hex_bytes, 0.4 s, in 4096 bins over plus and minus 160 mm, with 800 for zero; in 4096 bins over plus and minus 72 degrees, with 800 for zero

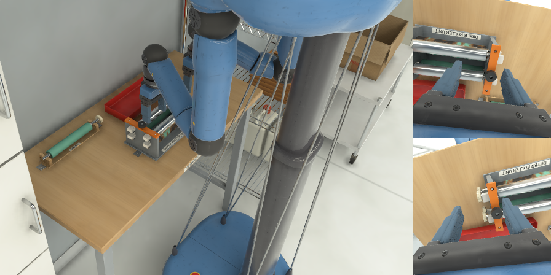R 45 995 1350, 0 100 0, -59 0 -81, 70. L -85 996 1173, 1 100 0, -59 0 -81, 70. Base. Camera 1992, 6 68 73, 100 -9 0

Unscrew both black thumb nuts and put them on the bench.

7FC8028018008008004168008008008008008004168FE8B6843
